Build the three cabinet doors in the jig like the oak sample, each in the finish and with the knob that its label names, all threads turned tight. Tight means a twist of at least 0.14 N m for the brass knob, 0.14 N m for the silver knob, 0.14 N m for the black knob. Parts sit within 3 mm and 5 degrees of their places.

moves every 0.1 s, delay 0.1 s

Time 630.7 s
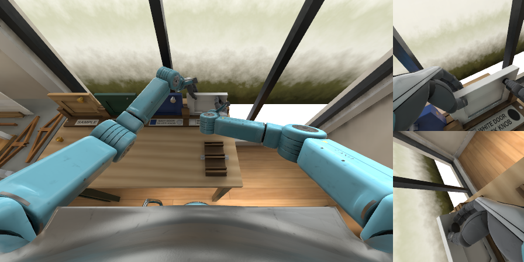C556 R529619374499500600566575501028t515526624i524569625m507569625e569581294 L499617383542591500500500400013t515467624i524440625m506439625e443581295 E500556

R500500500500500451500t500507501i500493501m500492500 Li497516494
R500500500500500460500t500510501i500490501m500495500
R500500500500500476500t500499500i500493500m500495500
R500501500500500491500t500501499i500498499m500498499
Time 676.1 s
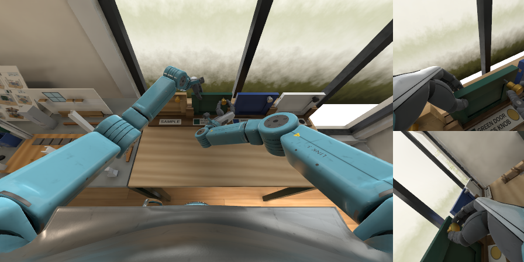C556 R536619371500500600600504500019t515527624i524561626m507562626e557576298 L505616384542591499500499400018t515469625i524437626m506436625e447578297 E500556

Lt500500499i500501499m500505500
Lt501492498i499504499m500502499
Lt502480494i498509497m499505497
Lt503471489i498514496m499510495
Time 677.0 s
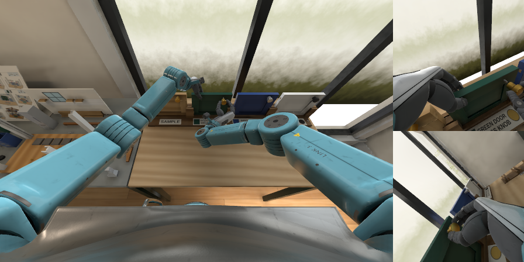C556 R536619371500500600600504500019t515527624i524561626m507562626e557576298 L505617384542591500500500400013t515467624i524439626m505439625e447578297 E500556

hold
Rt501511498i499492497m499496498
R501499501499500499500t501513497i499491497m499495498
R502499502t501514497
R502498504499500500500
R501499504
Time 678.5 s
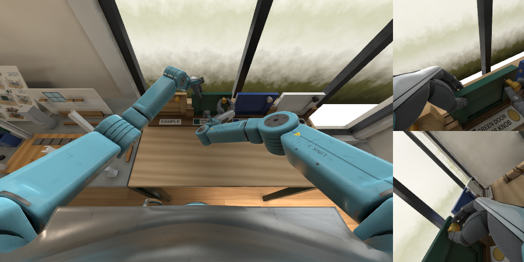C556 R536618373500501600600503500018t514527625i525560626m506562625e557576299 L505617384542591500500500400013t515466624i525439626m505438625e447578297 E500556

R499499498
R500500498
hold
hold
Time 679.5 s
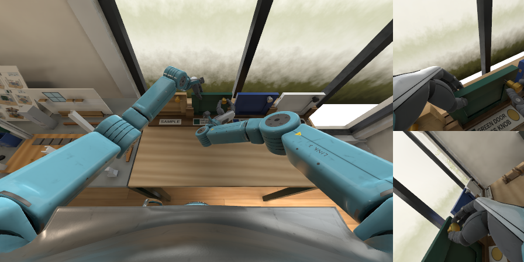C556 R536618372500501600600503500018t515527624i525560626m506562625e558576299 L505617384542591500500500400013t515467624i524439626m505439625e447578297 E500556

R500500504 Lt502472488i496517493
R500501504
R500501504
hold
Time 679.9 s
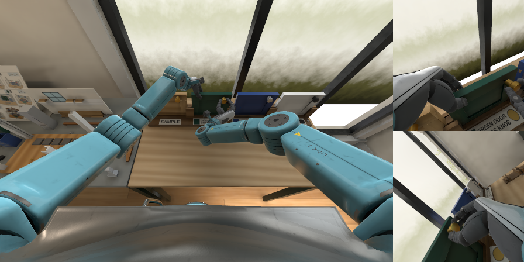C556 R536618373500501600600503500018t515527624i525560626m506562625e557576298 L505617384542591500500500400013t515466624i523439626m505438625e447578297 E500556

R499500503
hold
R500500503
hold
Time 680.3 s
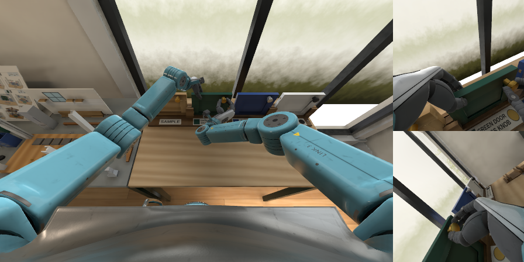C556 R536618374500501600600503500018t515527624i525560626m506561625e556576298 L505617384543591500500500400013t514467624i522439626m505439625e447578297 E500556

hold
R501501500500500516500t503515496i497490496
R502502501501500533500t503516496i497489496
R502503501501500546500t503517496
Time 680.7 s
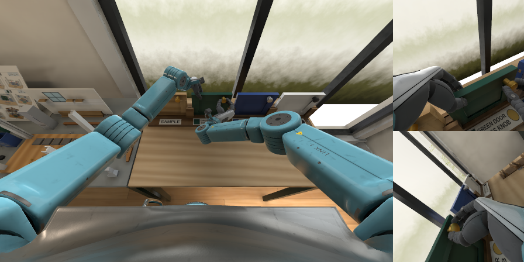C556 R536618374500501600598518500018t515527624i524559625m506561625e558576299 L505617384543590500500500400013t514467624i522439626m505439625e447578297 E500556

R502503501500500554500t504517496m500496498
R501503501499500558500
R500503501499500559500
R500503501500500560500
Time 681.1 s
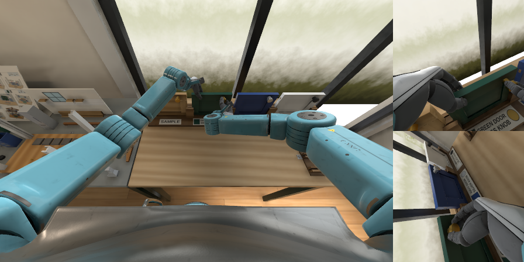C556 R536619374500500600557582500018t515526625i524559625m506560625e574573299 L505617384543591500500500400013t514467624i522439626m505439625e447578297 E500556

R500502501500500560500
R500502501500500559500
R499501501500499559500
R499501501500499559500
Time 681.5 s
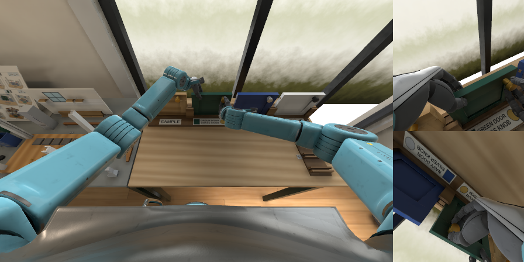C556 R535619374500499600476597501018t515526625i524559625m506561625e593576290 L505617384543591500500500400013t514467624i522439626m505439625e447578297 E500556

R499500501500499558500
R500500500500499551500
R500500500500499541500t503513497i499493498m500498499
R502500500500500524500t501504499i499497499m500499500
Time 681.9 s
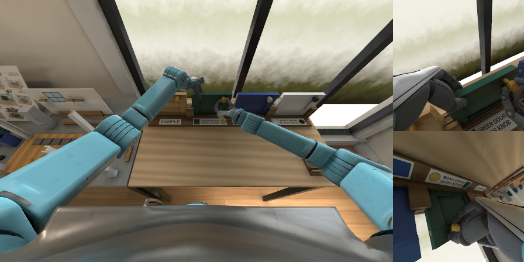C556 R535619374500500600415552500018t515527625i524559625m506561625e600586276 L505617384542591500500500400013t514467624i522439626m505439625e447578297 E500556

R503499500500500505500t500499500i499500500m500500499 Lt501472489
R503499501501500485500t500498500i499501500m500500499
R502499501501500468500t500497500i500501499m500501499
R501499501500500454500t500496500i500501499m500501500
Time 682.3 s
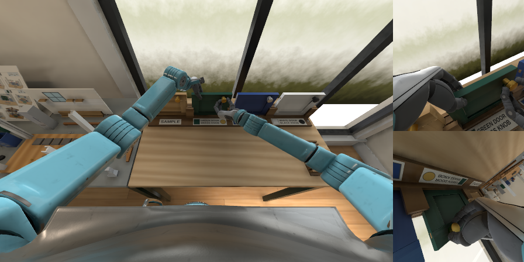C556 R535619374500500600415553500022t515526625i524562626m506563625e600588273 L505616384543591500500500400013t514467624i522439626m505439625e447578297 E500556

R502500501500500446500t500495500i500505499m500505500
R501500501500500442500t500499500i500507500m500506501e478474536
R500500500500501441500t500501500i500506500
R499500499499501441500i500503500m501503500
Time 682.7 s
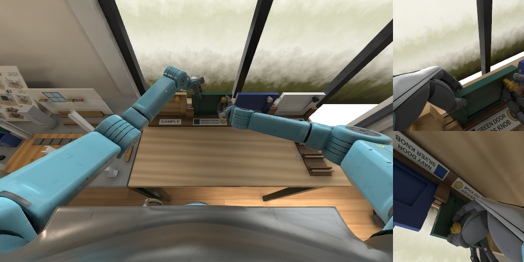C556 R536619375499499600476597501031t514522625i524568625m506568625e597575288 L505617384542591500500500400013t514467624i522439626m505439625e447578297 E500556

R499500500499500442500m501500500
R499500500500500442500i500499500
R499501500500501442500t500501500m500499500
R498501500500501442500
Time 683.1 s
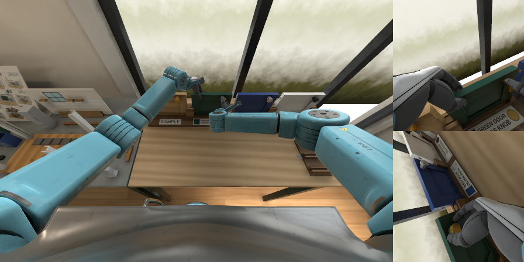C556 R536619374499500600557582501030t515524625i524569625m507569625e579571298 L505617384542591500500500400013t514467624i522439626m505439625e447578297 E500556

R498500500500501443500t500504500i500497500m500497500
R499500500500500450500t500509500i500492500m500492500
R499501500500500460500t500503500i500490500m500490500
R500501500500500476500t500504499i499500500m500500499
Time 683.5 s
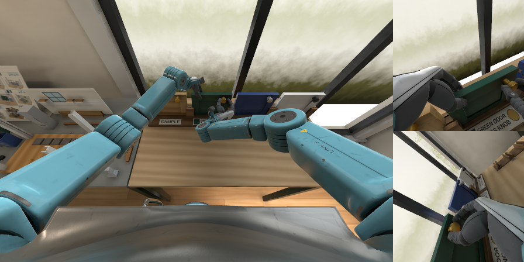C556 R536619374499500600598519501022t515527625i524564626m507565625e560574300 L505617384542591500500500400013t514467624i522439626m505439625e447578297 E500556

R500501500500501491500t500509497i499501499m500501498
R500501500500500498500t500516495i499499498m499499497
R501501500500500501500i499496498m499496498
R502501500500500512500t500515496i499493498m499493498
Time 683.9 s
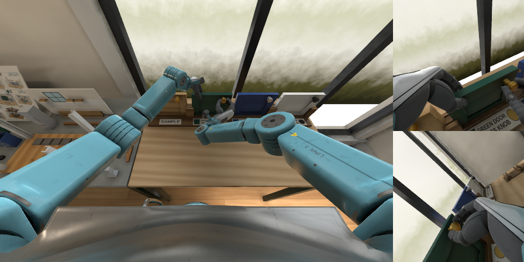C556 R535619374499500600600504501020t516530624i523564625m506565624e555576298 L505617384543590500500500400013t514467625i522439625m505439625e447578297 E500556

R502501500500500525500t500514496
R502501500499500537500
R502501500499500544500m500495499e534489505
R501501500500500548500 Lt502472488i499516494
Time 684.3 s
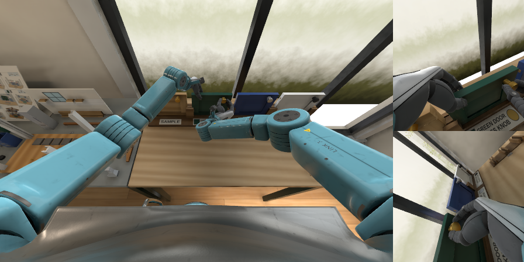C556 R535619374499500600591542501019t515529624i523563625m506564624e562574300 L505617384543590500500500400013t514467625i522439625m505439625e447578297 E500556

R501501500500501549500
R501501500499500549500
R501501500499500547500
R501500500500500542500
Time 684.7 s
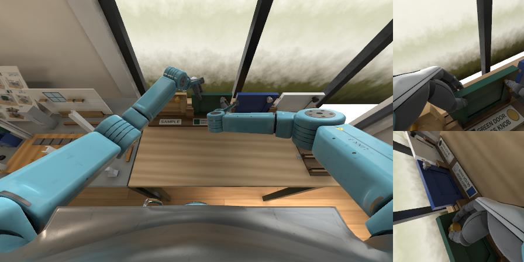C556 R536619374499500600544590500019t514529624i523563625m506564625e578572299 L505617384542591500500500400013t514467624i524439625m505439625e447578297 E500556

R501500500500500534500
R501500501500500521500
hold
hold
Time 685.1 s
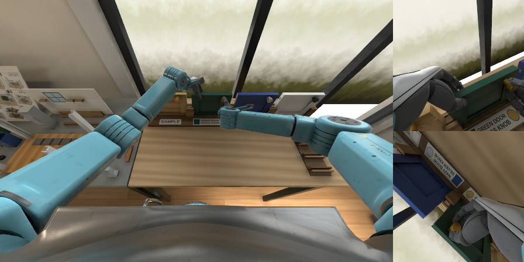C556 R536619375500500600506600500019t514530624i523563625m506564625e589573294 L505617384542591500500500400013t514467624i524439625m505439625e447578297 E500556

hold
R501500500500500514500
R501500500500500528500
R501501500500500540500
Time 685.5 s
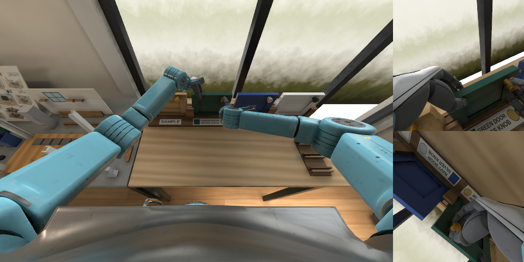C556 R536619374500500600493600500019t513530624i523563625m506564625e591573293 L505617384543590500500500400013t514467624i524439625m505439625e447578297 E500556

R500501500500500547500
R500500500500500551500t504514496m500494497
R500500500500500550500
R500500500501499544500
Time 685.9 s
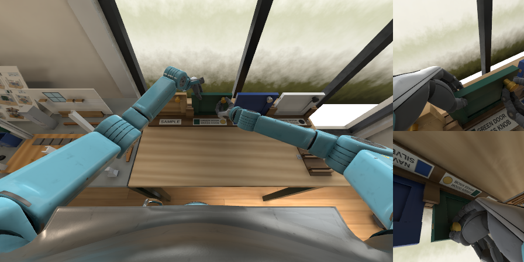C556 R536619374500500600432574500019t514530624i523563625m506565625e600579282 L505617384542591500500500400013t514467624i524439625m505439625e447578297 E500556

R501500500501499536500t502510498i499496499m500495499
R501500500501500521500t500503500i500498500m500498500
R501500500500500504500t499499500i500501500m500501500
R500499501500500485500t500498500
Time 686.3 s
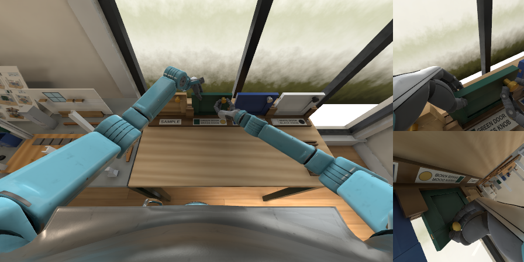C556 R536619374500500600408540500020t514530624i524564625m506565625e600590271 L505617384542591500500499400013t514467624i524439625m505439625e447578297 E500556

R500499501500500469500t500498500i500502500m500502500
R500500501500500455500t500498500m500502500
R501501500500500446500i500501500e490466538
R500500500500500443500
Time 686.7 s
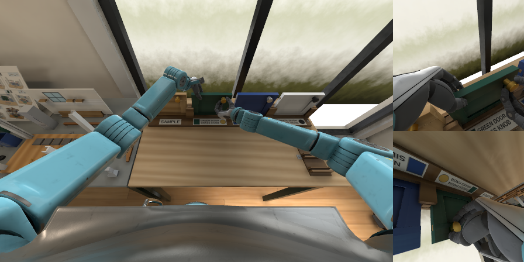C556 R536619375500499600439579500024t514527624i524566625m506568625e602580281 L505617384542591500500500400013t514467624i524439625m505439625e447578297 E500556

R499500500499501442500
R499500500500501442500t501498500i500501500
R499500500500500442500
R498500500499501442500i500501500
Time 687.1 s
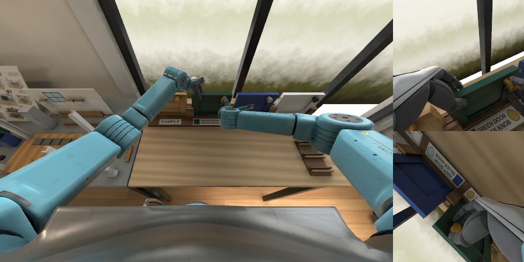C556 R536619374499499600518598501026t514526624i524567625m506568625e589571295 L505617384542591500500500400013t514467624i524439625m505439625e447578297 E500556

R498501500500501442500i500501500
R498501500500501442500m500501500
R498501500500501444500i500498500m501498500
R498500499500501451500i500492500m501493500
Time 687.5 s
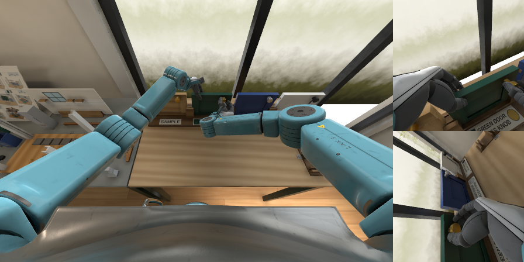C556 R536619375499500600586551501028t515525624i524568625m506568625e568571301 L505617384542591500500500400013t514467624i524439625m505439625e447578297 E500556

R499500499500500461500t500502500i500501500m501500500
R500501500500500477500t501508499i500499500m500499500
R500501500500500490500t501515497i499497499m499497499e495508496
R500501500t501518496i499493498m499493498
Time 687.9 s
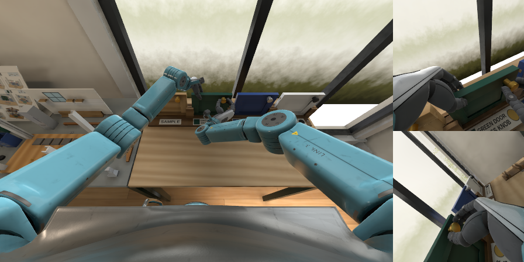C556 R535619374499500600600506501024t515527624i524566625m507566625e555575299 L505617384542591500500500400013t514467624i524439625m505439625e447578297 E500556

R501501500500501501500
R501501500500500515500t501515496i499494499m500493498
R502501500499500532500i499494499
R502501500499500546500
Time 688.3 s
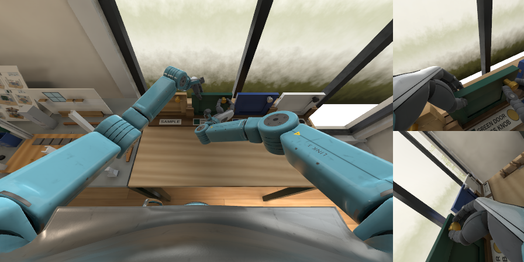C556 R535619374499500600598518501019t515530624i523564625m506564625e557576299 L505617384543591500500500400013t514467624i524439625m505439625e447578297 E500556

R502501501500500555500
R501501501500500560500 Lt503471488i496517494m501512495
R501501500500500561500
R501501500499500560500
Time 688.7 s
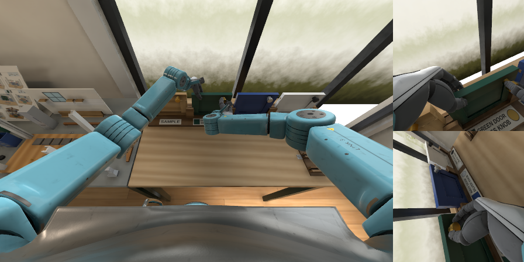C556 R536619374499500600558582501019t515529624i523563625m507564625e574573299 L505617384542591500500500400013t514467624i523439626m507439625e447578297 E500556

R501501500499500560500
R501501500500500561500
R501500500500500561500
R501500500500500560500
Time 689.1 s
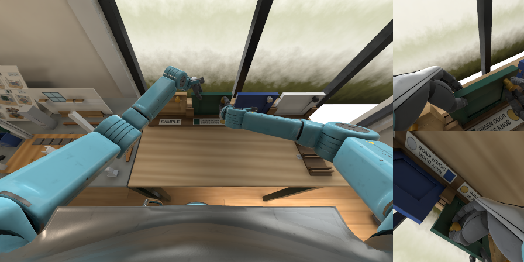C556 R536619375500499600476597501019t514530624i523563625m506564625e593575290 L505617384543591500500500400013t514467624i522439626m508439625e447578297 E500556

R500500500500499559500
R500500500500499552500
R501500500500499542500t502512497i500496499m500495498
R501499500500500524500t501504499i500499499m500498499
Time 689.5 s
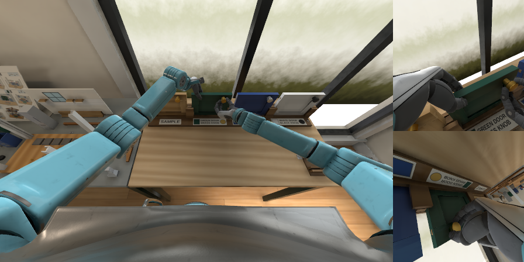C556 R536619375500500600415553500019t514530624i523563625m507565625e601585276 L505617384542591500500500400013t514467624i522439626m508439625e447578297 E500556

R501499500501500506500t500499500i500501500m500501500
R500499500501500486500t501498500
R500499500500500470500t500497500i499502500m500501500
R500499501500500456500t500498500i500502500m500502500
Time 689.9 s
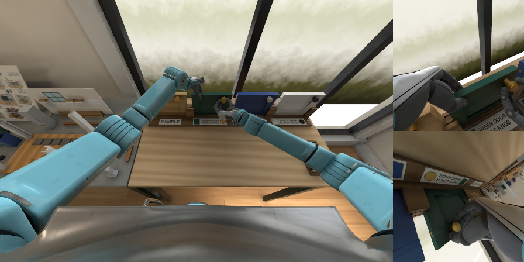C556 R536619374500499600416554500022t514528624i524565625m507566625e600588273 L505617384542591500500500400013t514467624i522439626m508439625e447578297 E500556

R501500501500500447500t500497500i500503500m500503500e490467538
R500500500500500443500
R499500499499501442500
R499499500499501442500i500501500
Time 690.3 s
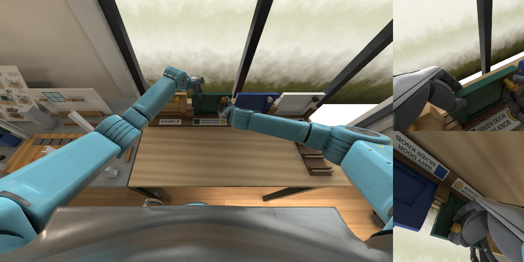C556 R536619374499499600477597501028t514525624i524568625m507569625e597575288 L505617384542591500500500400013t514467624i522439626m508439625e447578297 E500556

R499500500499501442500t501500500
R499500500500501443500
R498500500500501443500
R498500500500501442500
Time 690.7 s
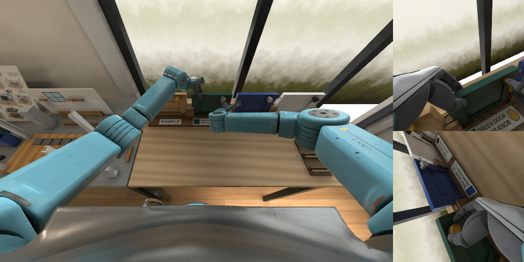C556 R536619374499500600557582501029t515525624i524568625m507569625e579571298 L505617384542591500500500400013t514467624i522439626m508439625e447578297 E500556

R498501500500500444500t500503500i500497500m500497500
R498501500500500451500t500508500i500492500m500491500
R499501500500501460500t500502500i500499500m500499500
R499501500500501476500t500506498i500499499m500499498
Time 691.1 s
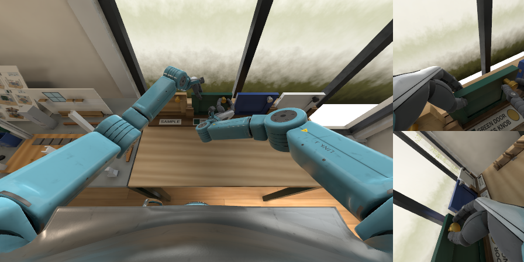C556 R535618374499500600598520501022t515527625i524564626m507565626e560574300 L505617384542591500500500400013t514467624i522439626m508439625e447578297 E500556

R500501500500500491500t500510497i499498499m500498498
R501502500500500498500t501514495i499495498m499495497
R501502500500500501500t500511497i499496499m500496499
R501501500499500512500t500512497
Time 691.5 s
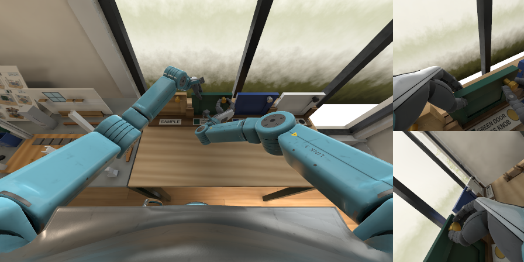C556 R535618375500500600600504500020t516529624i523564625m506565624e555576298 L505617384542591500500500400013t514467624i522439626m508439625e447578297 E500556

R501501500499500525500m500496499
R502501500500500537500t500514497i500495499m500494499
R502501500500500544500i500494498m499493498 Lt504471488i499516494m498512495
R501501500500500548500t501514496e539491501
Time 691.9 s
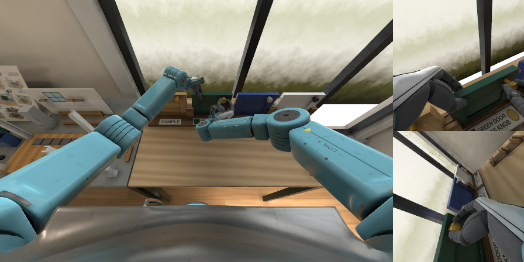C556 R535619374499500600591542501019t515529624i523563625m507564625e562574300 L505617384543590500500500400013t514467624i522439626m508439625e447578297 E500556

R501501500500500549500i499495499
R501501500499500548500
R501501500499500547500
R501500500500500542500
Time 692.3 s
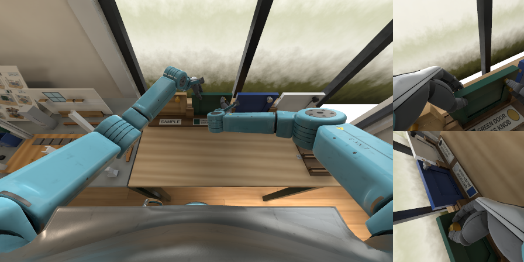C556 R536619374499500600544590500019t515530624i524563625m506564625e578571299 L505617384542591500500500400013t515467624i524440626m507439625e447578297 E500556

R501500500500500534500
R500500500500500520500
R500500500500500508500
hold
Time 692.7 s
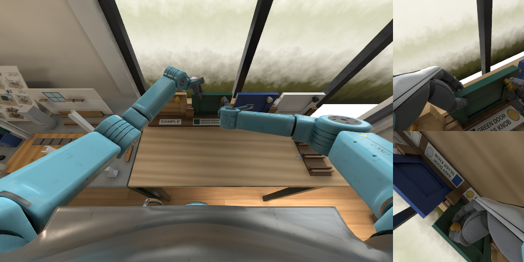C556 R536619374500500600506600500019t514530624i524563625m506564625e589572294 L505617384542591500500500400013t515467624i524440626m507439625e447578297 E500556

hold
R500500501500500514500
R500501501500500529500
R501501500500500541500
